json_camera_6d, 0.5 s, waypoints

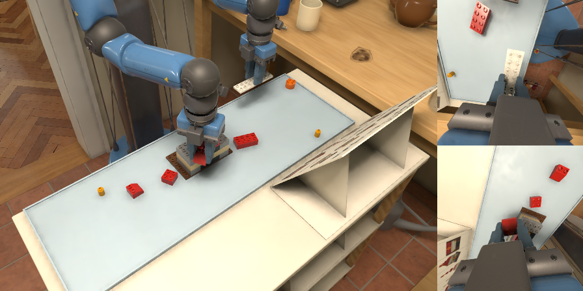R -40 21 895, -2 68 73, -95 -25 20, 30. L 102 -197 1094, -3 68 73, -62 -59 51, 25. Base. Camera 804, 3 -67 -74
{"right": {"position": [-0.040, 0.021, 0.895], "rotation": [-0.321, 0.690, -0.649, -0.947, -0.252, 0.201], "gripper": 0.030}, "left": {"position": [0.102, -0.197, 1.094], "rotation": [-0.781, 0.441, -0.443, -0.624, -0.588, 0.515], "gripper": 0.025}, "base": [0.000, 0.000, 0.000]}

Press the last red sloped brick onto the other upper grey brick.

{"right": {"position": [-0.066, -0.008, 0.926], "rotation": [-0.765, 0.460, -0.450, -0.643, -0.576, 0.504], "gripper": 0.001}, "left": {"position": [0.136, -0.207, 1.105], "rotation": [-0.783, 0.448, -0.431, -0.621, -0.587, 0.519], "gripper": 0.018}, "base": [0.000, 0.000, 0.000]}
